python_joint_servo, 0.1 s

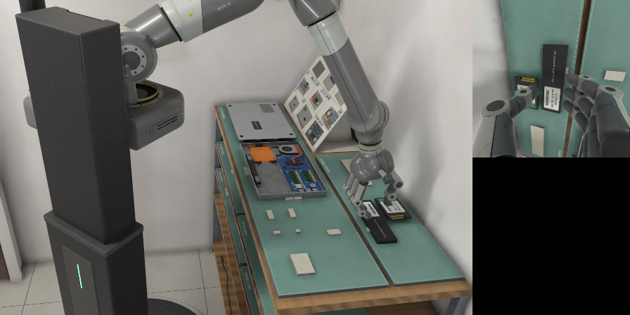R joints 41 59 -19 92 39 24 131, 438 -534 83, 15 -21 -97, -66 71 -26, 48, tips 0 -37 176, 30 35 178, 0 34 178, -30 35 178. Torso joints 923. Base. Camera -670 -773 837, 72 46 -51, 56 -83 5
arm.servo_j([0.715, 1.029, -0.327, 1.604, 0.683, 0.421, 2.286])
arm.gripper.move(0.048)
arm.move_thumb(0.000, -0.037, 0.176)
arm.move_index(0.030, 0.035, 0.178)
arm.move_middle(0.000, 0.034, 0.178)
arm.move_ring(-0.030, 0.035, 0.178)
torso.move(0.923)
base.move(0.000, 0.000, 0.000)

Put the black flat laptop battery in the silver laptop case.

arm.servo_j([0.676, 1.102, -0.410, 1.490, 0.586, 0.611, 2.330])
